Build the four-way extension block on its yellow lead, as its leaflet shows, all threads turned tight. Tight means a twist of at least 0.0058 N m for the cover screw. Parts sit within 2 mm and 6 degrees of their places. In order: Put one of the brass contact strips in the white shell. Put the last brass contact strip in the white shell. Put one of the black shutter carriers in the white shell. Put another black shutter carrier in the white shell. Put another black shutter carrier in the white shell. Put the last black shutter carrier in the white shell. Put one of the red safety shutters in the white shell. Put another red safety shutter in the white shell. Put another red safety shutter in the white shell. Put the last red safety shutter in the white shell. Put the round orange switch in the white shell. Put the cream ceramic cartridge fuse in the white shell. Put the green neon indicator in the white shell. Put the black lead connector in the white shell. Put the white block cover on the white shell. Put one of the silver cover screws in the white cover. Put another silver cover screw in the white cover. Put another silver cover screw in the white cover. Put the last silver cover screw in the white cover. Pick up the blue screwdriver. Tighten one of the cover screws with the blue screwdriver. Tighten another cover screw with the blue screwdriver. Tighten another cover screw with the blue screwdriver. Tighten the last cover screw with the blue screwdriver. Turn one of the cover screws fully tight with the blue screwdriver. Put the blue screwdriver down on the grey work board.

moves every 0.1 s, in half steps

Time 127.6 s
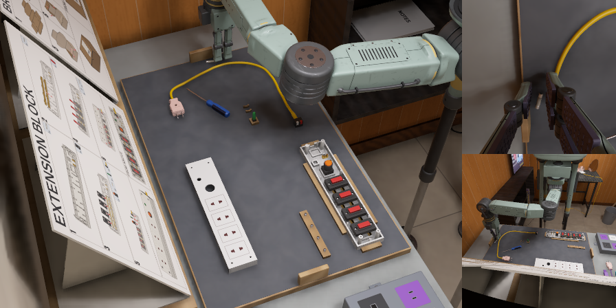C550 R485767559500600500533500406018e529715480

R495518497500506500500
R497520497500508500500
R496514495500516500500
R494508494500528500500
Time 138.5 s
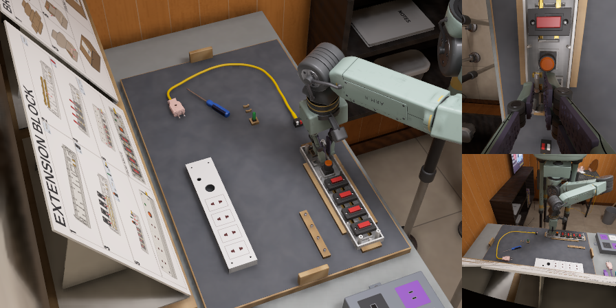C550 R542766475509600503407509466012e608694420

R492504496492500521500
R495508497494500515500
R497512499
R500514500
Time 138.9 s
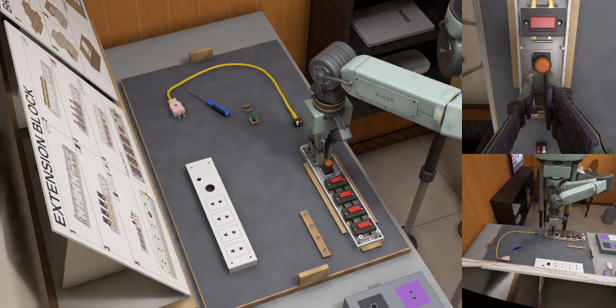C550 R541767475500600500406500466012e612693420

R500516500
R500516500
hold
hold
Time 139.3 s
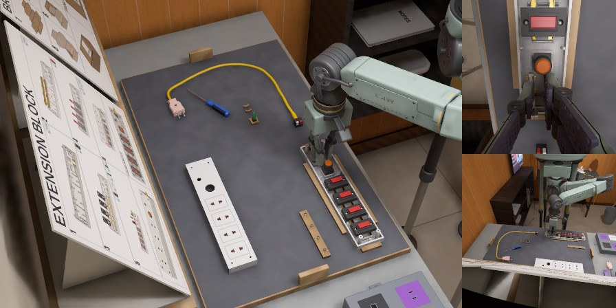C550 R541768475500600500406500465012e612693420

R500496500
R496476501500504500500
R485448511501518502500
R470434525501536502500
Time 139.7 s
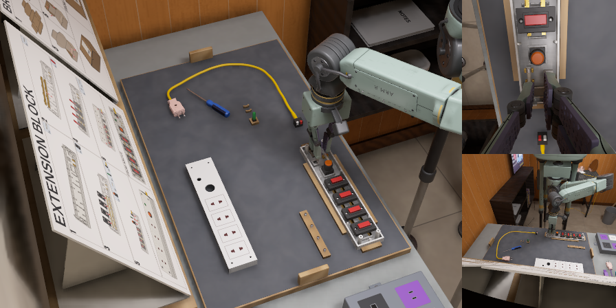C550 R539761476500600500404500474012e611692421

R445452544500564500500e422506505
R426478556499586498506
R416494564499598498500
R416496566500600500509
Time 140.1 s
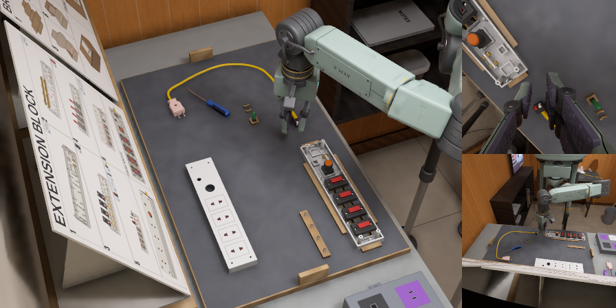C550 R524756488501600500406501535019e591694424

R418494565501600502500
R418496565501600502500
R423502559501592502500
R432512554501582502500
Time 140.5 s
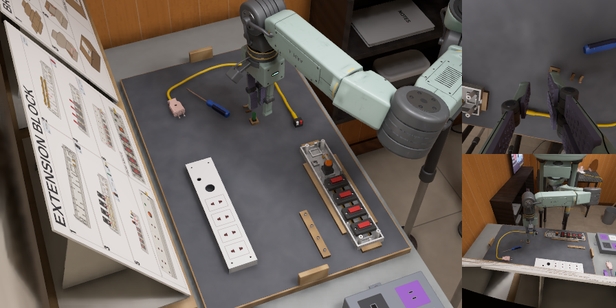C550 R508755501501600500450500587022e569699432

R454524534501554502500
R482534515500524500500e477528508
R496524501
R500510500501500502500
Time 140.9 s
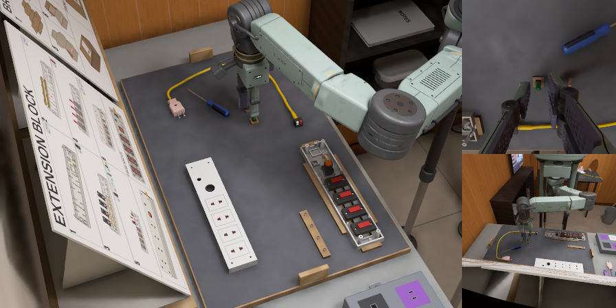C550 R503761505501600500466500594022e561704436

hold
hold
R501512497
R501524497
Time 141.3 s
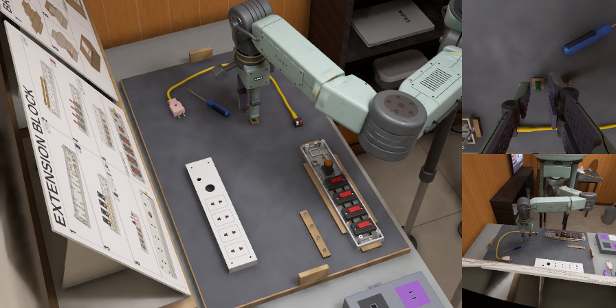C550 R504762504500600500466500594022e562704435

R501532497
R500528500
R500518500
hold
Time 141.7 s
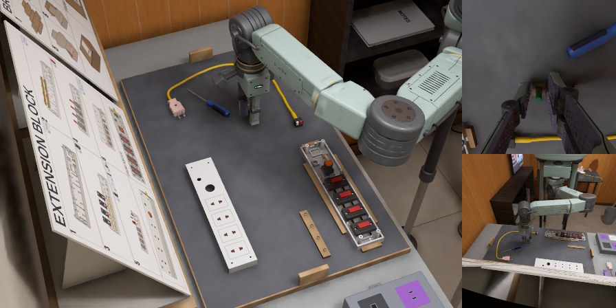C550 R504767504500600500466500594022e562707435

R500500500
R500500500500500500478
hold
hold
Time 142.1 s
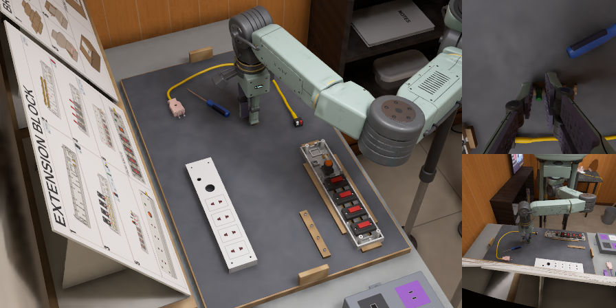C550 R504767504500600500466500594011e562707435

hold
hold
hold
hold
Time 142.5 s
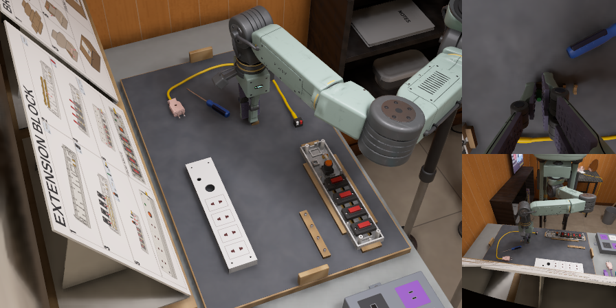C550 R504767504500600500466500594006e562707435

hold
hold
hold
R500482500
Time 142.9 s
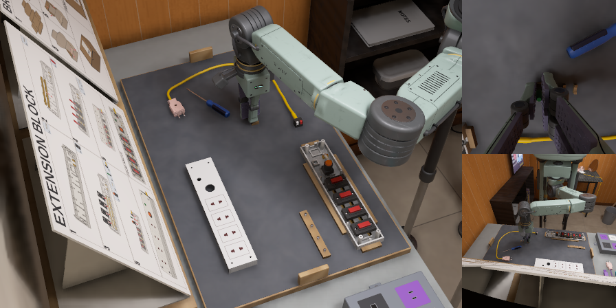C550 R504767504500600500466500594006e562707435

R502460499500504500500
R511438490500518500500
R526430477500536500500
R548452455500564500500
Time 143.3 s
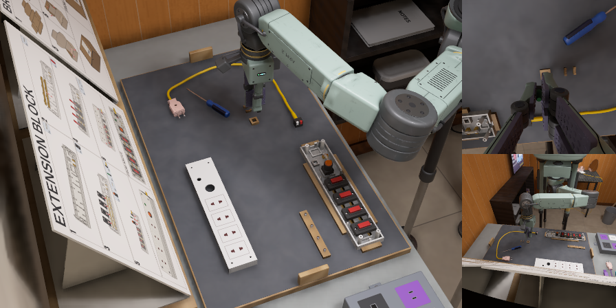C550 R507754501499600500484500599006e565702433

R567482440499588498500e568530450
R574498431499600498500e580536448
R574500431499602498500e592510455
R578500430499604498500e604504457
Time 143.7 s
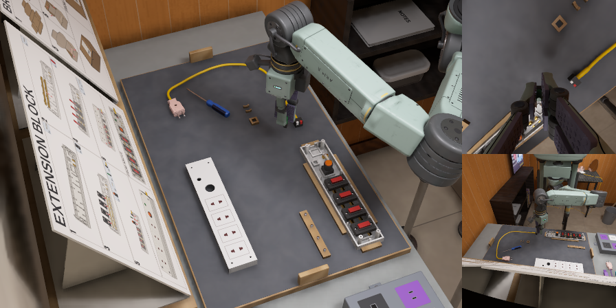C550 R522753487499600500552500585006e582707423

R577504433499602498500e608498464
R570514437499594498500e598514472
R560524446499582498500e594506479
R537534467500552500500e562506490
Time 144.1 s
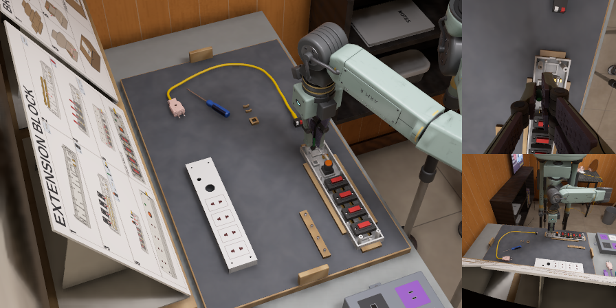C550 R536757474500600500592500539006e603708417

R515536487499522498500e524504496
R502526499e503508497
R500510500
hold
R500500500
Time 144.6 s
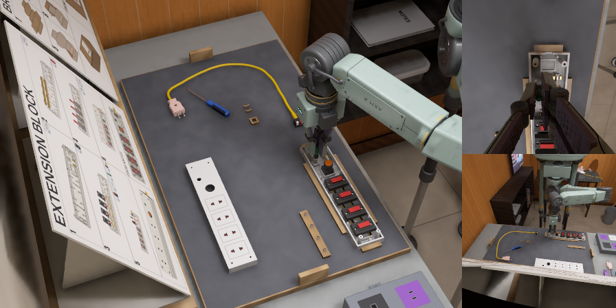C550 R537761474500600500594500534006e606709417

hold
R500506500
R500508500
R500510500
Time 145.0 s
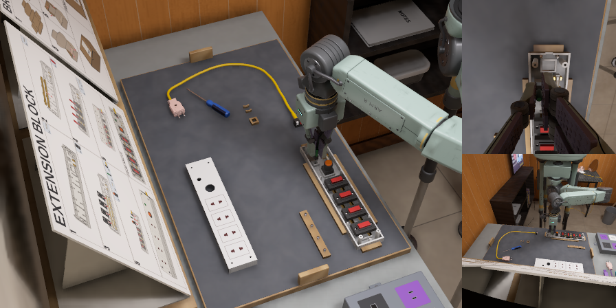C550 R537762474500600500594500534006e606709416

R500512500
R500512500
R500510500
R500510500
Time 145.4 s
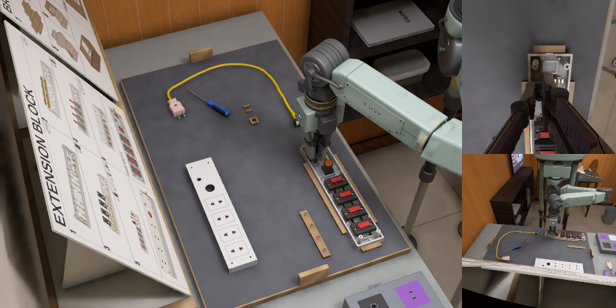C550 R537764474500600500594500534006e606711416

R500512500
R500512500
R500510500
R500506500
R500500500
